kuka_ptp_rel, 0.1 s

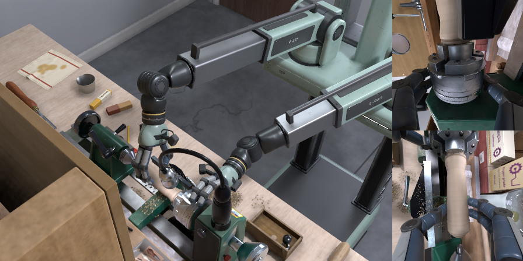R joints 6 100 249 21 -79 -10, 796 -162 287, 37 32 -87, 92 0 39, 33, tips 0 -25 145, 12 25 146, -12 25 146. L joints -22 79 135 -109 -33 106, 794 -3 280, 99 15 0, -1 10 -99, 83, tips 0 51 146, 12 -50 146, -12 -49 146. Torso joints 700. Camera 1221 403 1222, -49 -47 -74, -69 73 -1

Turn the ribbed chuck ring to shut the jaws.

R: GRIP(18.6)
L: PTP_REL {A1 0.12, A2 1.81, A3 1.4, A4 10.65, A5 -0.99, A6 -10.56}
L: GRIP(68.3)
